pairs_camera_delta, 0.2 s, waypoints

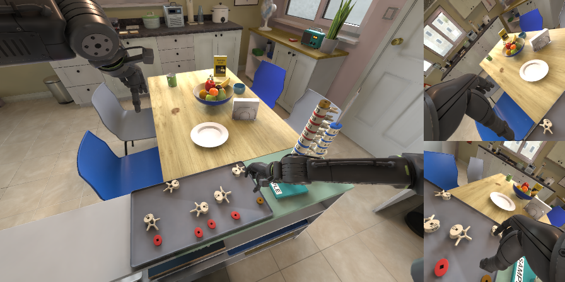R 140 150 609, -22 76 61, -31 -65 69, 36, tips 12 6 104, 12 72 105, 6 37 62, -8 34 55, -18 33 50. L -189 -113 445, 0 72 69, 14 69 -71, 81, tips 13 10 103, 18 -89 104, 3 -90 105, -11 -90 102, -24 -88 86. Base. Head -8 44. Camera 663, 0 -72 -70

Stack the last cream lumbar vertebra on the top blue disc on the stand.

R: position x=-67 y=+22 z=+33 rotation rx=+0.9 ry=+5.0 rz=+3.5 grip=-1 thumb thumb_x=+0 thumb_y=+0 thumb_z=+0 index index_x=+0 index_y=+0 index_z=+0 middle middle_x=+0 middle_y=+0 middle_z=+0 ring ring_x=+0 ring_y=+0 ring_z=+0 little little_x=+0 little_y=+0 little_z=+0 | L: position x=+0 y=+0 z=+0 rotation rx=+0.0 ry=+0.1 rz=-0.1 | base forward=+0 left=+0 turn_left=+0.0 | head pan=-0.1 tilt=+0.0
